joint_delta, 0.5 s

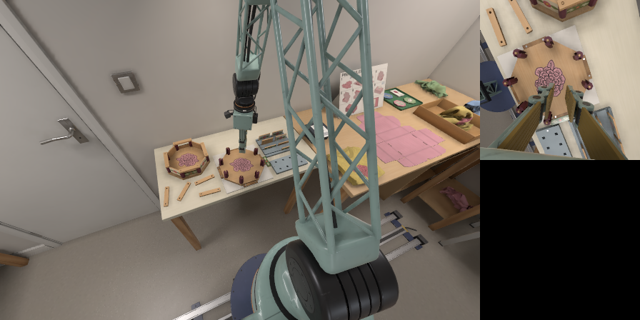R joints 6 37 125 3 19 -71, 641 -61 129, -1 2 -100, 88 -47 -2, 27. Torso joints 163. Camera 51 183 807, 59 -23 -78, -36 -93 0

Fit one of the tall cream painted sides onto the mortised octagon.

R578534399471558289500
